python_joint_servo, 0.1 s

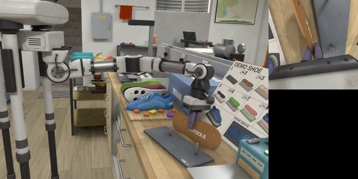R joints -17 96 91 62 -102 -93 16, 850 -176 61, -10 -7 -99, -87 -47 12, 12. Torso joints 684. Base. Camera 626 -1043 445, -2 96 -27, 100 4 4
arm.servo_j([-0.292, 1.667, 1.582, 1.078, -1.780, -1.628, 0.284])
arm.gripper.move(0.012)
torso.move(0.684)
base.move(0.000, 0.000, 0.000)

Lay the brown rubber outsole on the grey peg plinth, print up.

arm.servo_j([-0.292, 1.666, 1.582, 1.078, -1.779, -1.627, 0.284])
arm.gripper.move(0.020)
